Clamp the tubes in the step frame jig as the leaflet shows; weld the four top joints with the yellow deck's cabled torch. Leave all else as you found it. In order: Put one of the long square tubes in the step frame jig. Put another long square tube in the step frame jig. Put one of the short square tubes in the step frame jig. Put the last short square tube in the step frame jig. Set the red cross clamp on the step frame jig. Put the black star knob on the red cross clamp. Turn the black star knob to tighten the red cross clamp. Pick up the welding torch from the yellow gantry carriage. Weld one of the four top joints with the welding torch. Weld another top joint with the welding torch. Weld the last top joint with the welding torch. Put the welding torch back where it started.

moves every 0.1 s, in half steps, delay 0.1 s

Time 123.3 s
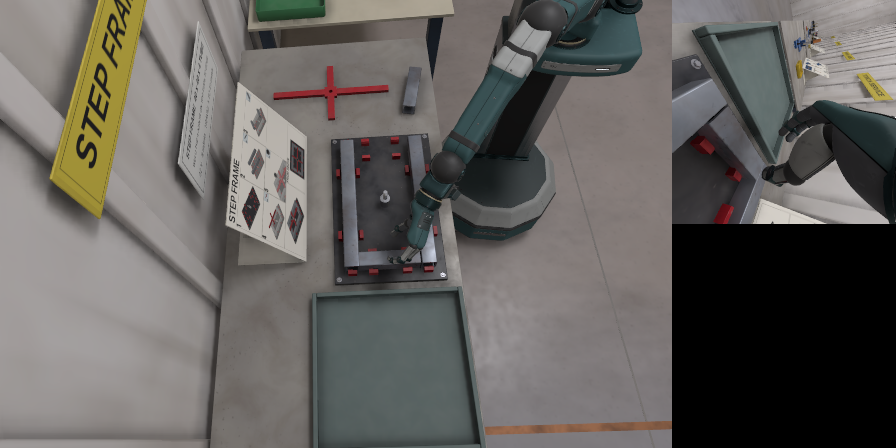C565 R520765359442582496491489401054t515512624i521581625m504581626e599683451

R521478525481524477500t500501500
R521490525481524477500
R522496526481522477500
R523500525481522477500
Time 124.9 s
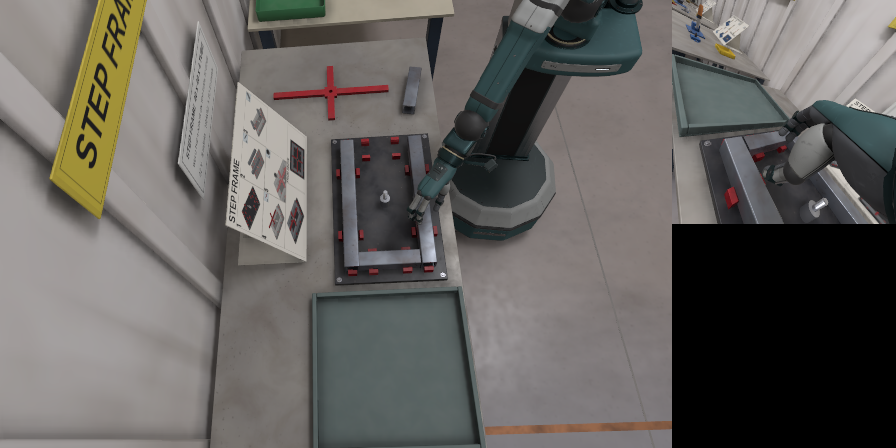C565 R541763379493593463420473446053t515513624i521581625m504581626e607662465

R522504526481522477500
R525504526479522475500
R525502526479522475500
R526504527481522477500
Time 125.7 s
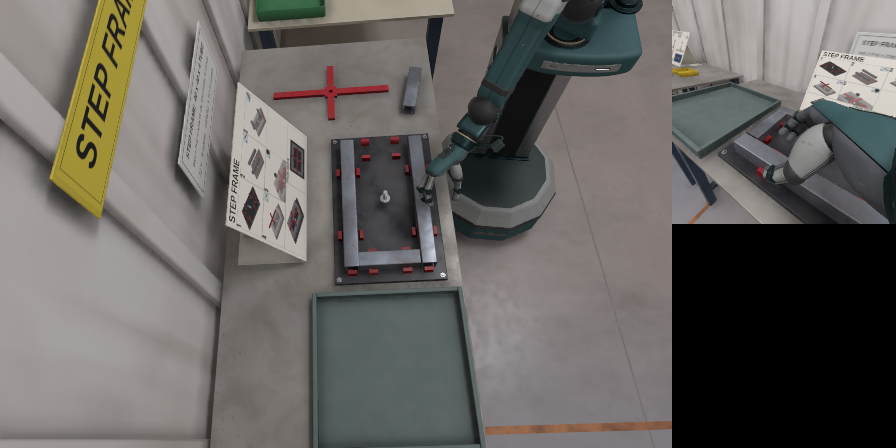C565 R551764389506578438402492481053t515513624i521581625m504581626e611657469

R518504519485516484500
R514504512489510488500
R506500506494506494500
R503500503
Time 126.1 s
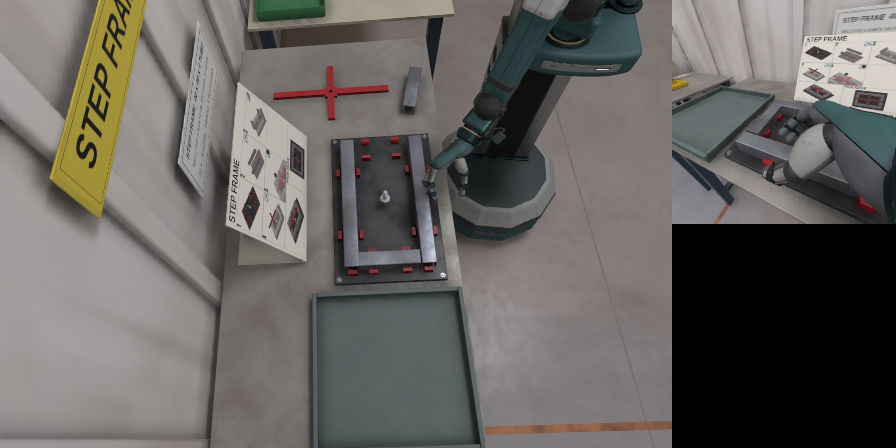C565 R554765392507572431400500490053t515513624i521581625m504581626e611656470

hold
hold
hold
hold
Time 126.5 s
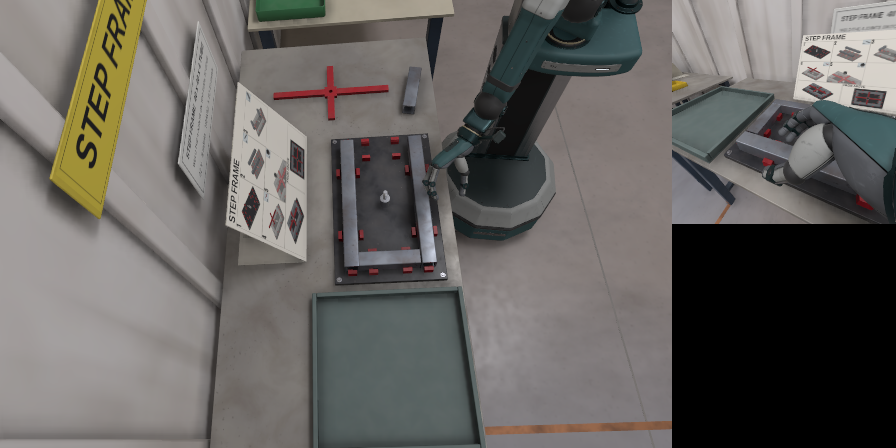C565 R554765392507572431400500490053t515513624i521581625m504581626e611656470

R499500499
hold
hold
hold
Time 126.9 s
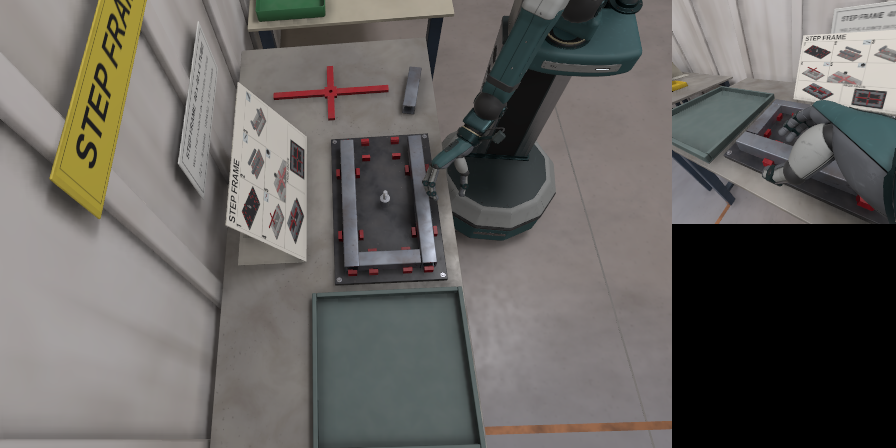C565 R554765392507572431400500490053t515513624i521581625m504581626e611656470

B497500499
B490500495
B479500488
B467501481
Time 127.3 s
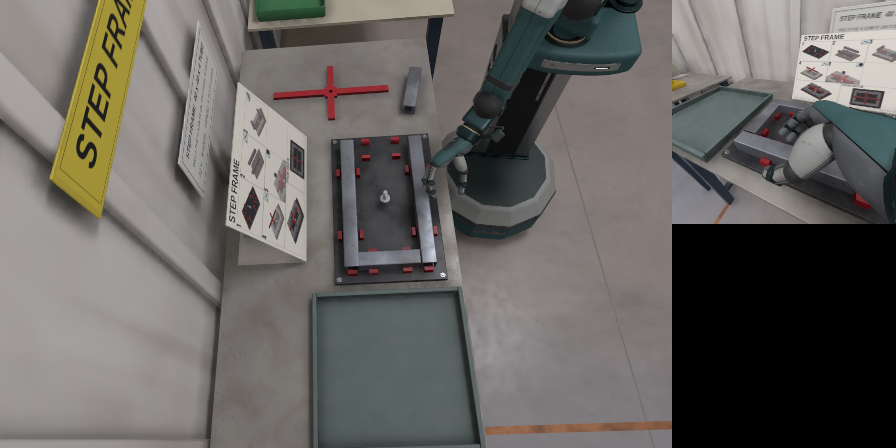C565 R552765399505572431400500492053t515513624i521581625m504581626e611656475

B456501476
R500498503 B447501472
B441502469
B435502465
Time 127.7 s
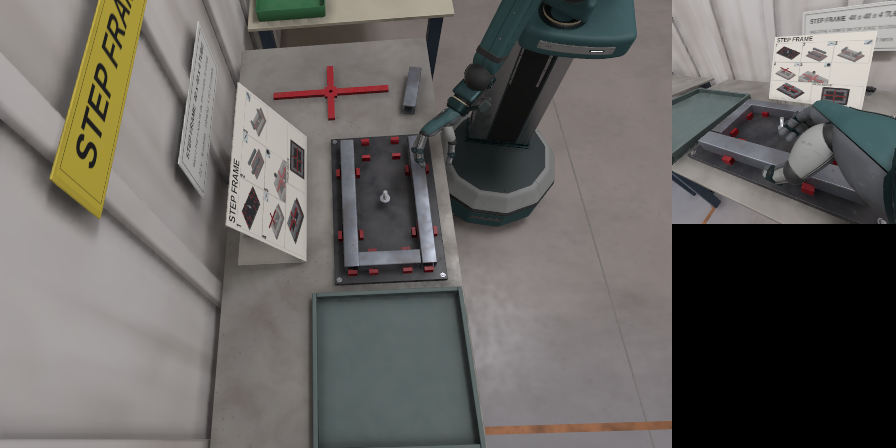C565 R547765426500572431400500499053t515513624i521581625m504581626e611656498

B432502465
B431502464
B432503463
B434502465
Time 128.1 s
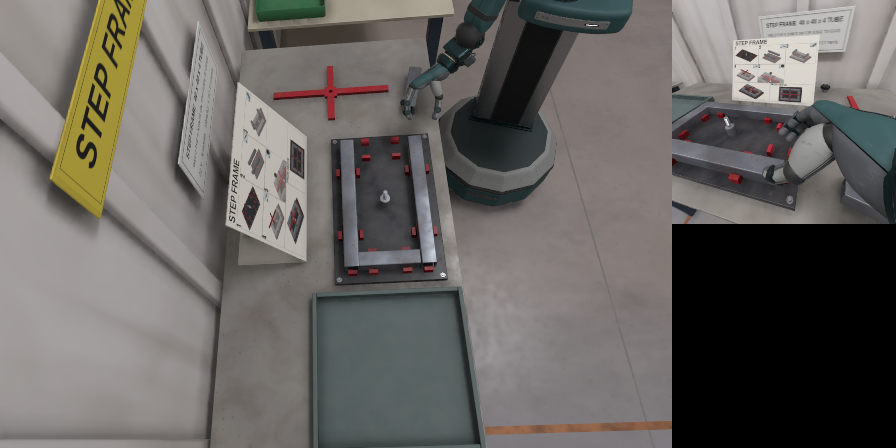C565 R542765465493572431401500510053t515513624i521581625m504581626e613656531

B439502470
B446502473
B454501476
B464501483
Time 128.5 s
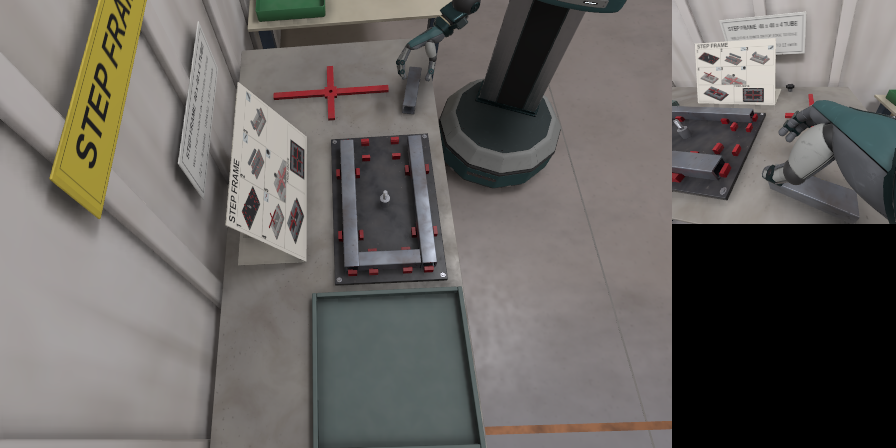C565 R541765497487572432402500518053t515513624i521581625m504581626e618656556

R500500497 B475501488
B487500493
hold
hold
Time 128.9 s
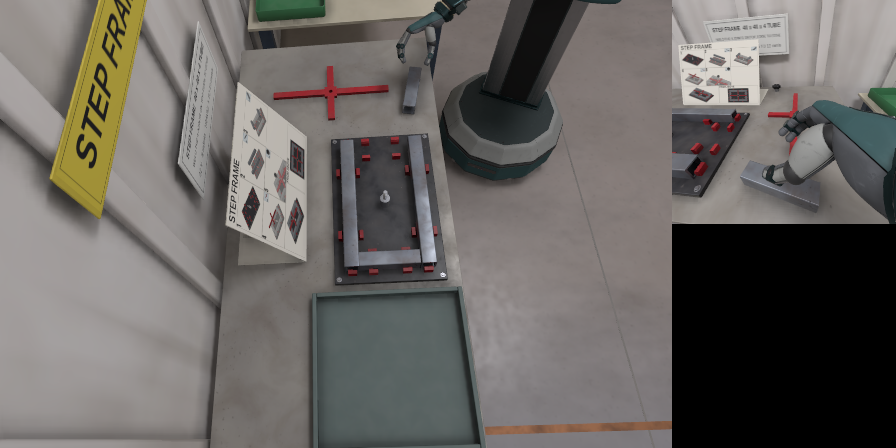C565 R542764507486572432402500520053t515513624i521581625m504581626e620656564

hold
hold
hold
hold
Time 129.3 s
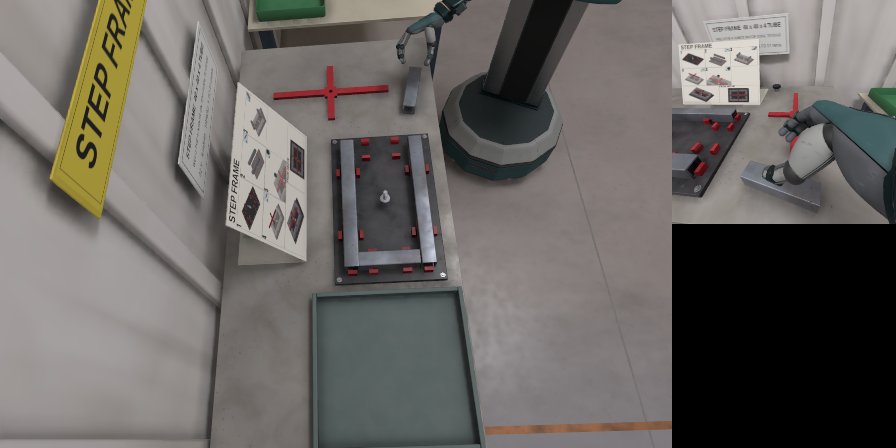C565 R542765506486572432402500520053t515513624i521581625m504581626e620656564

R500518497
R502538496497500500500
R503560492
R502572490496500501500
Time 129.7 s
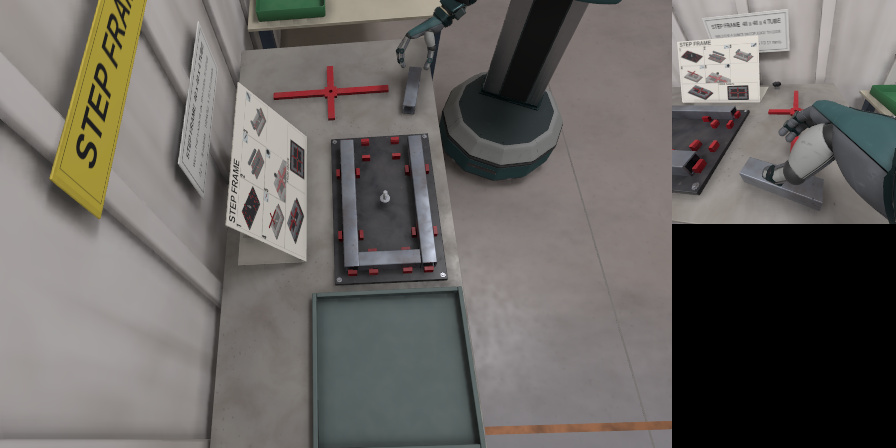C565 R542773505486571431402500520053t515513624i521581625m504581626e616660561

R502578493
R502574496
R501558499
R501546501
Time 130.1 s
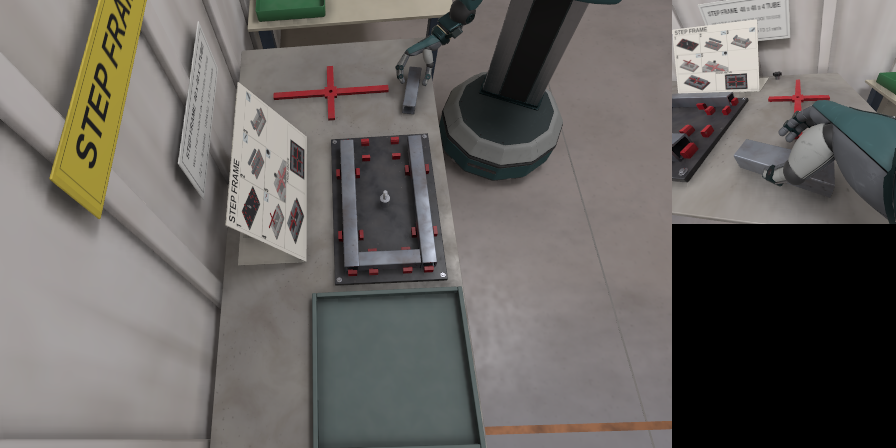C565 R542786504485570430402500520053t515513624i521581625m504581626e608671555

R500536503
R499532501
R500520500
hold
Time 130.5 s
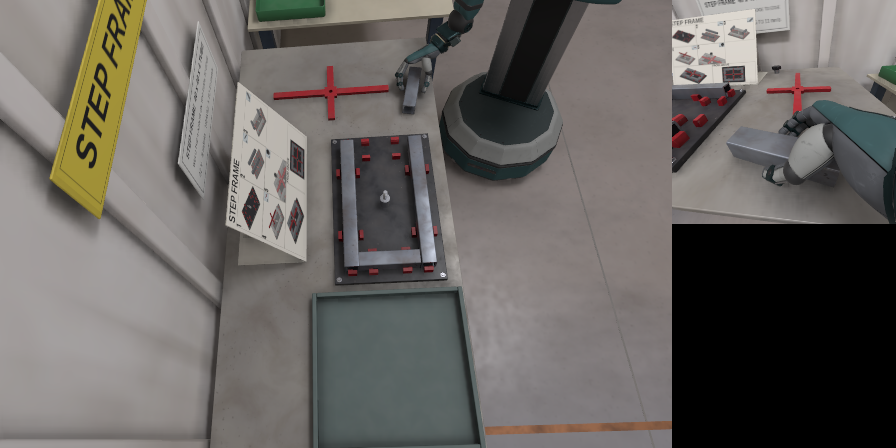C565 R542793504485570430402500520053t515513624i521581625m504581626e605676554

hold
hold
Rt500505500i500495500m500495500
hold
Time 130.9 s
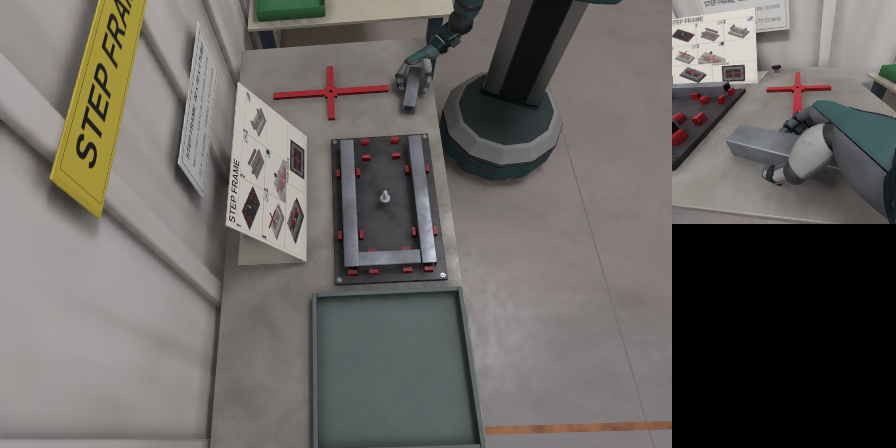C565 R542793504485570430402500520051t515514624i521580625m504580626e605676554

Rt500505500i500495500m500495500
Rt500504500i500495500m500495500
Rt500504500i500495500m500495500
Rt500504500i500501500m500500499
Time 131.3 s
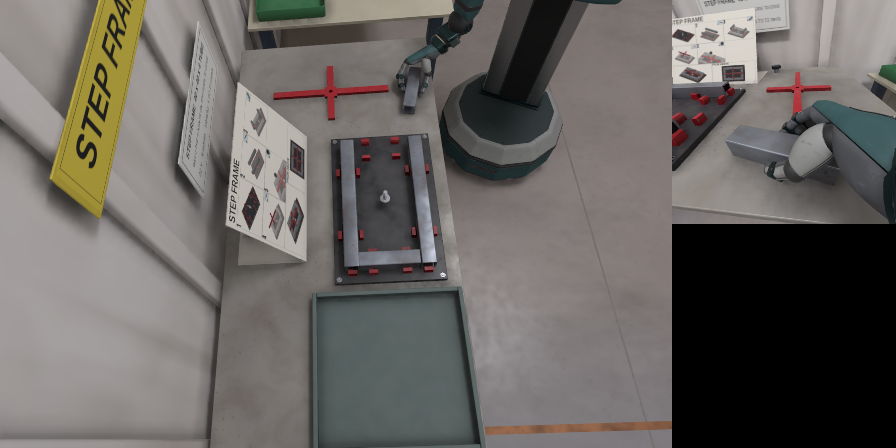C565 R542793504485570430402500520040t515520624i521574626m504574626e605676554

Rt500504500
Rt500501500i500498500m500498500
Rt501511498i499490499m500494500
Rt502521494i499483496m500490498
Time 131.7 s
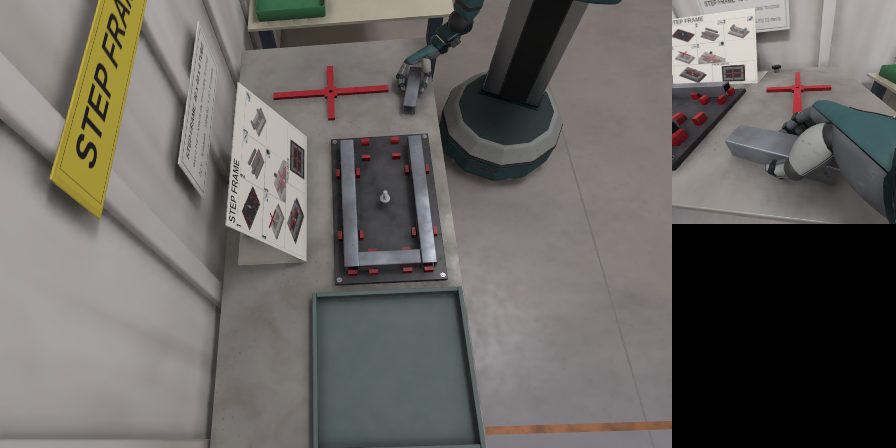C565 R542793504485570430402500520037t515522624i521573626m504574626e605676554

Rt503529490i499480494m500489496
Ri499481495
Rt503529491i499480495m500488497
hold
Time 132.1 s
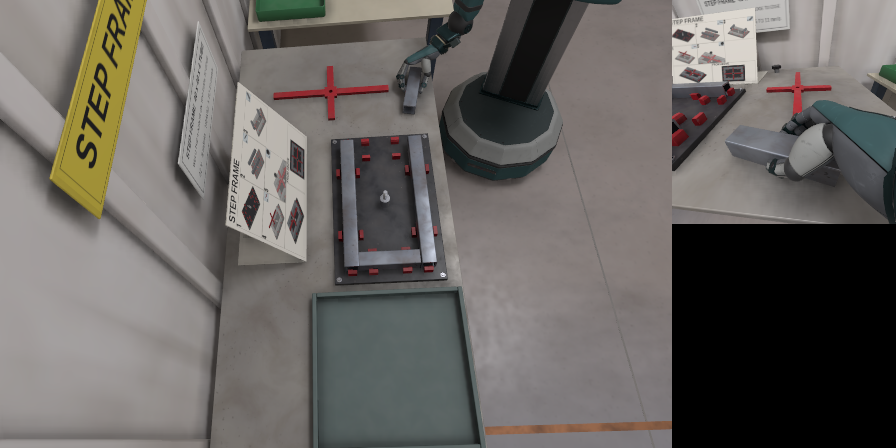C565 R542793504485570430402500520034t515523624i521572625m504573625e605676554

hold
hold
hold
hold
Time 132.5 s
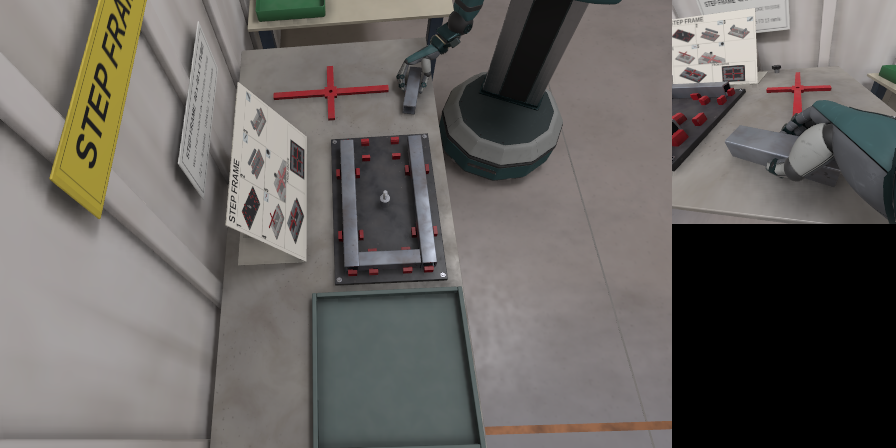C565 R542793504485570430402500520034t515523624i521572625m504572626e605676554

R500498500
R500496500
R500490500
R501484501
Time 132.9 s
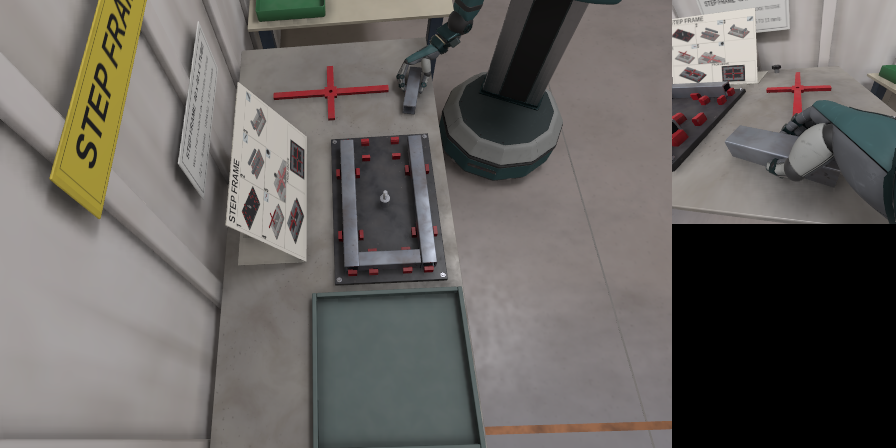C565 R542792504486570430402500520034t514523624i520572625m504572626e605675554

R500472500
R500458500
R501440501
R501428501
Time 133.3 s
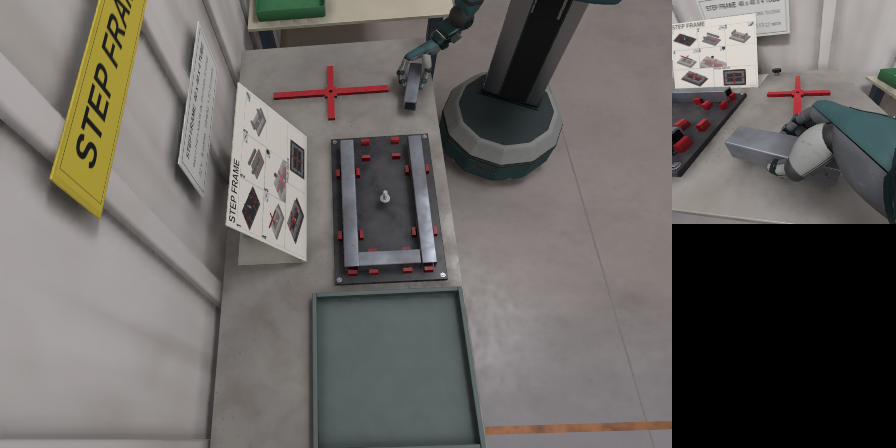C565 R542785504485570430402500521034t514523624i520572625m504572626e609670556

R501422501
R506422503
R514426509
R529432522
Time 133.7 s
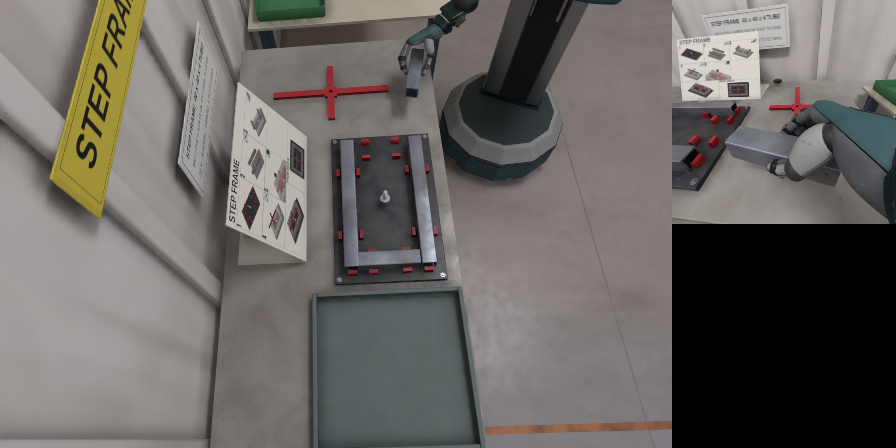C565 R543770505485570430402500521034t514523624i520572625m504572626e617659561

R547450535500502500500
R564474547
R567494550500502500500
R554502539
